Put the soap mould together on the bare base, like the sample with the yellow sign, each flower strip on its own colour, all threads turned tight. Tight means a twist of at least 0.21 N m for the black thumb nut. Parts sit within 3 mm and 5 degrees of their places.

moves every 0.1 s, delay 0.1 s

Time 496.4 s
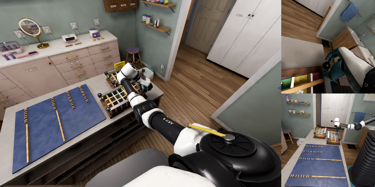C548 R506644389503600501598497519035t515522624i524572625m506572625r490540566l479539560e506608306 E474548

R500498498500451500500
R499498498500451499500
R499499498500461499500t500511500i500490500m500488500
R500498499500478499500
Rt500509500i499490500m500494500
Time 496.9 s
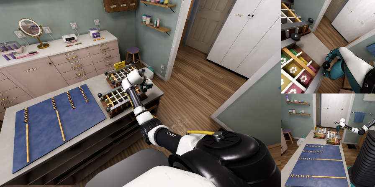C548 R506643389502600502561497579025t515527624i524567625m506566626r490540566l479539560e513620295 E474548

R499499499t500505499i499500500m500497499
Rt501516495i499496498m500492496r500501498l500501498
Rt502526490i498490496m499487494r500500497l501500497
R499499498501502501500t503529489i498488496m499485493r500500497l501500497
R499498499501506500500i498487496m499484493r500500497l501500497
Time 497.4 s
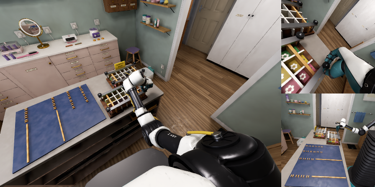C548 R506644389502600502559497581021t515529624i524564625m506565626r490540564l479539557e514621295 E474548

R500498499500509500500r500500497
R500498499500511500500t502528489r500500497l500500498
R500498499500511500500r500500497l500500498
R500498498500511500500
R500498498500511500500t505528490i498489497r500501497l500501498
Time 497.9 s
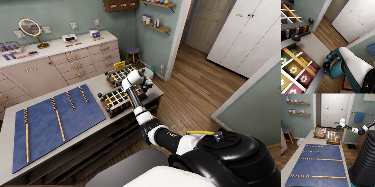C548 R506644389502600502570497571020t512529624i524563625m506565626r490540559l479539554e511618297 E474548

R500498498500511500500
R500498498500511500500t507528490l500501498
R500498498500511500500
R500498498500511500500t509528489m499482492r500501499l500501499
R500498498500512500500
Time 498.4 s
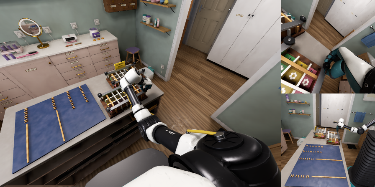C548 R506644390502600502581497559020t510529624i524562625m506566626r490541557l478541551e509615300 E474548

R500498498500512500500t511528489r499501499
R500498498500511500500
R500498498500509500500t513528489i497490496r500502499
hold
hold
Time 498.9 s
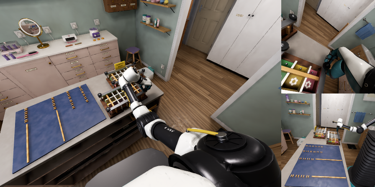C548 R506644390503600502589497545019t509530623i525562625m505566626r490543556l478541551e508613302 E474548

Rt514527489i497489496
hold
Rt511521493i497492497m500486494
Rt503507498i499497499m500495498
R501498497t499499500i500501500m500501500
Rt499497500i500503500m500503500
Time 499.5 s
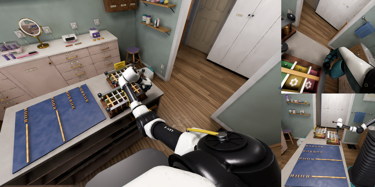C548 R506644390503600502589497545020t510529623i525563625m505566626r490543556l478541551e507613302 E474548

Rt500496500i500505500m500505500
Rt503493500i499508500m500506499r500498504l500500503
Rt504495500i499508500m501503499l500499503
Rt504497501i499503501r500498507l501498506
Rr500499504l500499503
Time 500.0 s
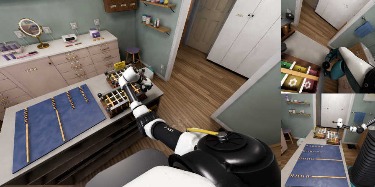C548 R506644389503600502590497544036t512522624i524573625m506572625r490541559l478541554e507613303 E474548

Rt502500500r500500504l500500503
Rt501501500r500500502l500500502
Rr500500502
R499498498500491500500r500500502
R499498498500475500500l501500501
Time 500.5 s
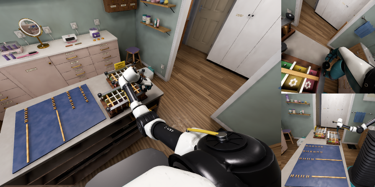C548 R506643389503600502589497546035t515522624i524572626m506572625r490541565l478540558e508613302 E474548

R499499498500461500500r500499501
R500498498500455500500
R500498498500462499500t500511500i500488499m500489500
R500498499501478499500
Rt500505500i500494500m500493500
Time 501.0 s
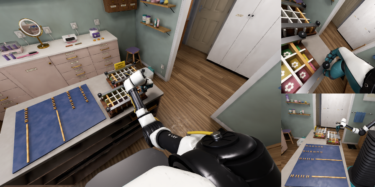C548 R506643389502600503549497587023t515528625i525565626m506566626r490540566l479540559e515622294 E474548

Rt501505498i499497499m500499499
Rt502517495i498492498m500494497r500501498l500500499
Rt503527490i498487495m500489494r500500497l500500497
R499498499500502500500t504528489i498485495m500488494
R499498499500506500500t504528490i498484495m499487495r500500497l501500498
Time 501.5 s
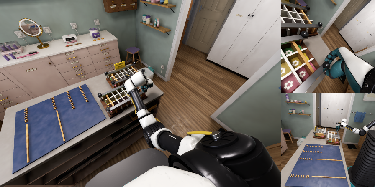C548 R506644389502600503549496587021t514529624i524565625m506565625r491540563l479540557e515622294 E474548

R499498499500509500500m499487495r500500497l501501498
R499498499500511500500t505528490i497485495l500501498
R499498499500511500500t505521493i497489496m500490496r500500497l500500498
R499498499500511500500t507523492i497488496m500489496l500500498
R499498499500511500500t508526491i497487496m500487495r499501497l500501498
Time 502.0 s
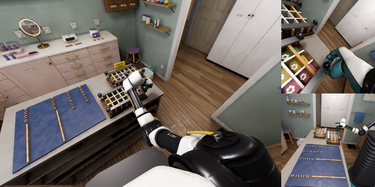C548 R506644389502600502562497578021t511529624i524564625m506566625r491540559l479540554e513620295 E474548

R500498499500511500500t508528489i498486495m499486494l500501498
R500498499500511500500m499485494
R500498498500511500500t509528490r500501499l500501499
R500498498500511500500
R500498498500511500500
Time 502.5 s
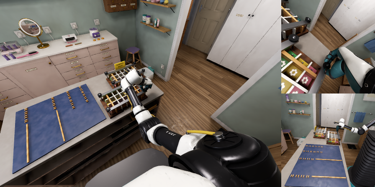C548 R506644389502600502575497566019t512530624i525562625m507566625r490541557l478542551e510617298 E474548

R500498498500511500500i497488496m499484493r500501499
R500498498500511500500
R501498497500509500500
Rt510528489r500501499
R501498497
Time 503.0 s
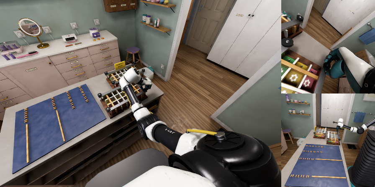C548 R506644389503600502583497555019t512530624i525561625m507567626r490542556l478542551e509615300 E474548

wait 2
R501498496t506514496i498495498m499491497
Rt499500500i500499500m500499500
Rt500498500i500502500m500502500
Rt500496500i500504500m500504500
R501499497500501500500t501493500i500508500m500506500r500499502l500499501
Rt502494500i499508500m499505499r500498506l501498505
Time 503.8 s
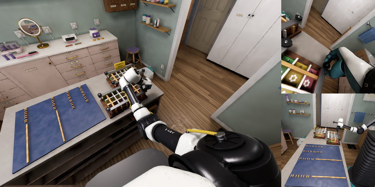C548 R506643389503600502584497555027t512526624i525566625m507570626r490543556l478542551e509615300 E474548

Rt503497500m499500499r500499504l500499503
Ri499502500r500497504l501497504
Ri499499500m500498500r500499505l501498503
hold
Rr500501503l500500502
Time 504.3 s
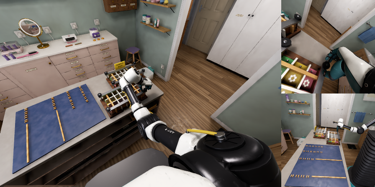C548 R506644389503600502584497554035t515522624i524572625m506572625r490540563l479538557e509615300 E474548

R499498498500493500500
R499498498500482500500r500500501l500500501
R500498499500472500500l500501501
R501498499500468500500
R500498499500473500500t500511500i500489500m500488500
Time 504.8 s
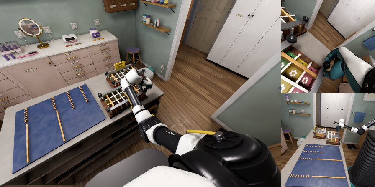C548 R506644389502600502568497573034t515522624i523571625m506571625r490540566l479539559e513620296 E474548

R499498498501485500500
R499498499501495500500t500505500i500496500m500496500
Rt501507498i499499499m500499498r500500499
Rt502518494i499494497m499494496r500500497l500500497
Rt503527490i498488495m499488494
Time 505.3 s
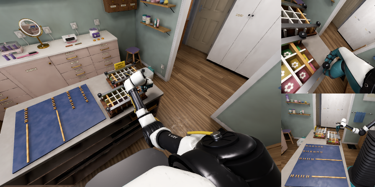C548 R506644389502600502553497585024t515527624i523566626m506566625r490540565l479539559e515622294 E474548

R499498499500502500500r500500497l501500497
R500497499500506500500t503526491i498486496m500486495r500500497l501501498
R500497499500509500500l501501498
R499497499500511500500r500500497l500500498
R499497499501511500500t504527490l500500498
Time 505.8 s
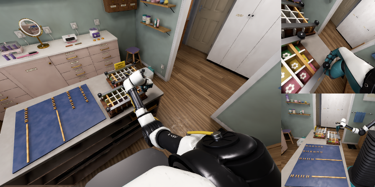C548 R506644389502600502559497580021t514528624i523564625m506565625r491540561l479540555e513620295 E474548

R499498499501511500500r500501497l500500498
R500498499500511500500t505524492i499490497m499488495l500501498
R500498498500511500500t506525491i499489496m499487494
R500497498500511500500t507527490i498489496m499486494r499501499l500501499
R500498498500511499500r499501499l500501499
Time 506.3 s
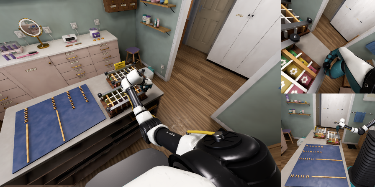C548 R506644389502600502573497569020t512529624i524563625m506566625r491541557l479541552e511618298 E474548

R500497498500511499500m499485493
R500497498500511500500
R501497498500511500500t509526490r500501499
R501497498500511500500
R501497497500509500500
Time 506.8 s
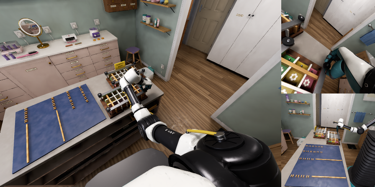C548 R506644390503600502583497556020t511530623i524562624m507567625r490542556l478542551e509615300 E474548

Rt511526490m499483493r500501500
hold
hold
Rt506513497i499495499m499491497
R501498496t499500500i499500500m499500500
Rt499498500i500502500m500502500
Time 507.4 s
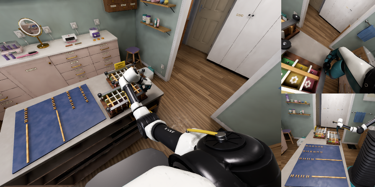C548 R506644389502600502586497551021t511529624i524563625m507568626r490543556l478542551e508614301 E474548

Rt500496500i500504500m500504500
Rt501494500i500506500m500505500r500499502l500499501
Rt503495500i499506500m499503500r500497504l500500503
Ri499506500m499500499r500498506l500499504
Ri500502500r500500504l501497504
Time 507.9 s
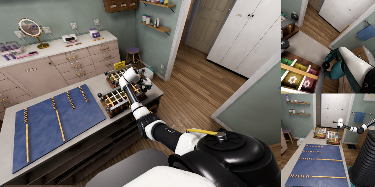C548 R506644389503600502586497550035t513522624i523571625m506572625r490540560l478541554e508614301 E474548

Rt501500501m500499500r500500503l501498505
Rr500500502
Rt501500500r500500502l500500502
R500492499t501498500i500501500m500502500r500500502l500500501
R500483499r500500502l500500501
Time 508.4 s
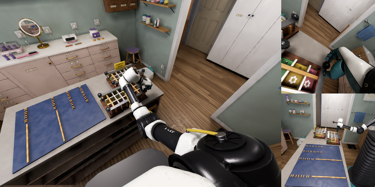C548 R506643389503600501586497550035t515522624i524572625m506572625r490541564l479539559e508614301 E474548

R500475499
R499473498i500501500
R499479498
hold
hold
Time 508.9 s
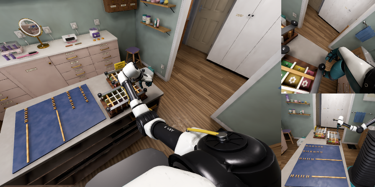C548 R506634389503600502586497550038t515520624i524573625m506573625r490541565l478539559e507612303 E474548

R500498499
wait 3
B500502500
B499508500
B498518499
B498528499
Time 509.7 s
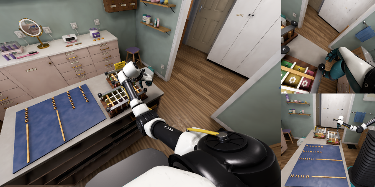C548 R505634389502600501586497550038t515520624i524573625m506573625r490541566l478539559e505612302 E474548

B497538499
B497545499
B496552499
R500498499 B496557499
B495562499
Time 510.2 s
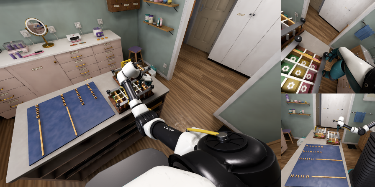C548 R505634389503600501586497550038t515520624i524573625m506573625r490541566l478539559e504612301 E474548

B495563498
B495564498
B495564498
B495562499
B495558499
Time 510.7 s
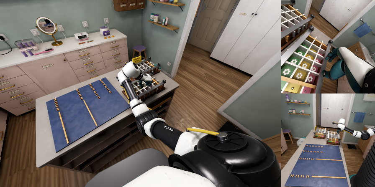C548 R506634389503600502586497550038t515520624i524573625m506573625r490541566l478539559e504612302 E474548

B496552499
B496544499
B497536499
B498527499
B499518499
